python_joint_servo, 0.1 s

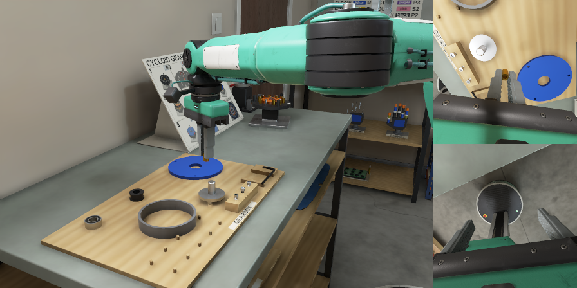R joints 142 42 -100 125 -44 89 -100, 347 -137 377, 0 1 -100, 0 -100 -1, 110. L joints 111 81 -117 106 -88 84 -83, 495 512 100, -1 0 -100, 96 -29 -1, 11. Torso joints 619. Base. Camera -23 1126 403, 59 -74 -33, -78 -62 0
right.servo_j([2.480, 0.732, -1.746, 2.186, -0.769, 1.558, -1.750])
right.gripper.move(0.110)
left.servo_j([1.944, 1.409, -2.038, 1.845, -1.544, 1.466, -1.444])
left.gripper.move(0.011)
torso.move(0.619)
base.move(0.000, 0.000, 0.000)

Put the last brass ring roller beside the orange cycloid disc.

right.servo_j([2.481, 0.731, -1.745, 2.184, -0.768, 1.559, -1.750])
left.servo_j([1.963, 1.312, -2.065, 1.879, -1.512, 1.434, -1.421])
left.gripper.move(0.000)
